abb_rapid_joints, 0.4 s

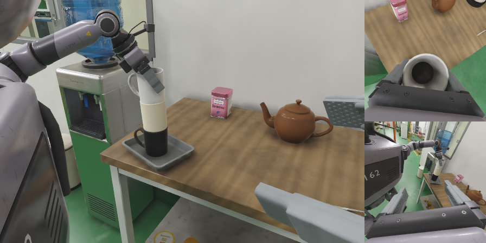R joints 66 27 -24 98 -56 88 -58, 377 -72 374, -31 91 -27, 82 40 41, 94. L joints 89 108 -66 111 -85 78 9, 358 541 243, 55 2 -84, 8 -100 3, 84. Torso joints 340. Camera 232 -209 488, 24 86 -44, 96 -27 -1
T_ROB_R: MoveAbsJ [65.8,26.6,-24.5,98.2,-55.8,87.5,-57.8], vmax, fine, tool0;
T_ROB_R: g_MoveTo 94.0;
T_ROB_L: MoveAbsJ [88.7,107.8,-65.7,110.8,-84.6,78.4,9.4], vmax, fine, tool0;
T_ROB_L: g_MoveTo 84.0;
Set_torso [340.1];

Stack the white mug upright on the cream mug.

T_ROB_R: MoveAbsJ [65.9,26.5,-24.5,98.1,-55.8,87.6,-57.7], vmax, fine, tool0;
T_ROB_L: MoveAbsJ [88.4,107.7,-66.2,110.8,-84.8,78.1,9.6], vmax, fine, tool0;
T_ROB_L: g_MoveTo 94.0;
